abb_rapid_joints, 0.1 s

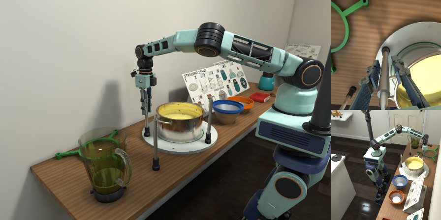R joints -50 69 -63 67 60 76 154, 617 228 149, 0 1 -100, 31 -95 -1, 31. Torso joints 428. Base. Camera -152 932 564, 63 -68 -37, -74 -67 0
MoveAbsJ [-50.1,69.4,-63.3,66.6,60.2,75.9,154.0], vmax, fine, tool0;
g_MoveTo 30.8;
Set_torso [428.1];
Set_base [0.0,0.0,0.0];

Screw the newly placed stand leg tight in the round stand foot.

MoveAbsJ [-49.6,68.9,-62.1,66.5,59.0,75.4,147.2], vmax, fine, tool0;
